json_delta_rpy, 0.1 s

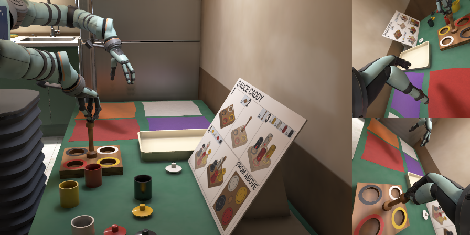R 364 -126 146, 6 7 -100, 62 78 9, 0, tips 10 40 102, 17 37 103, 2 40 103. L 439 174 201, 0 0 -100, -70 72 0, 81, tips 13 10 103, 18 -89 104, 3 -89 105. Base. Camera 531 -1219 483, 8 95 -29, 100 -8 1

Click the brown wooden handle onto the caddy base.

{"right": {"position": {"x": 0.1, "y": -0.2, "z": 2.9}, "grip": 0.25, "thumb": {"thumb_x": -1.3, "thumb_y": -17.1, "thumb_z": 3.3}, "index": {"index_x": 0.6, "index_y": 12.0, "index_z": 1.6}, "middle": {"middle_x": -0.9, "middle_y": 8.7, "middle_z": 0.9}}, "left": {"position": {"x": 0.0, "y": -0.4, "z": 0.1}}}
